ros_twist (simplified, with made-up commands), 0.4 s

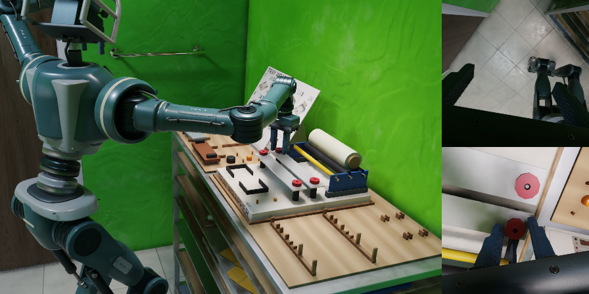R 486 -423 100, 0 0 -100, 5 100 0, 35. L 357 412 328, 0 0 -100, 0 -100 0, 110. Base. Camera -660 -1153 640, 70 60 -37, 66 -75 3

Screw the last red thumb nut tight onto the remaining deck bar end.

right_twist: {linear: {x: 0.000, y: 0.000, z: 0.000}, angular: {x: 0.00, y: 0.00, z: 0.02}}
right_gripper: {position: 0.015}
left_twist: {linear: {x: 0.000, y: 0.000, z: 0.000}, angular: {x: 0.00, y: 0.00, z: 0.00}}
left_gripper: {position: 0.110}
cmd_vel: {linear: {x: 0.000, y: 0.000}, angular: {z: 0.000}}
